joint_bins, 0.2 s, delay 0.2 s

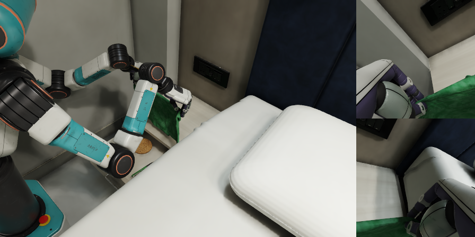R joints 49 12 -11 113 -14 -109 43, 643 -252 318, 2 -2 -100, 74 -67 3, 0, tips 16 38 123, 21 53 120, 4 50 124, -13 48 120, -27 50 106. L joints 63 3 -44 103 -7 -110 58, 643 -5 319, 3 1 -100, -94 -34 -3, 0, tips 17 -37 123, 21 -53 121, 4 -49 124, -13 -48 119, -28 -50 106. Torso joints 37. Camera 28 -778 1035, 55 48 -69, 69 -73 4

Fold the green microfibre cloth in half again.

129 127 127 112 131 145 128 0 128 128 128 128 128 128 128 128 128 128 128 128 128 128 128 127 129 129 113 129 147 128 0 128 128 128 128 128 128 128 128 128 128 128 128 128 128 128 128
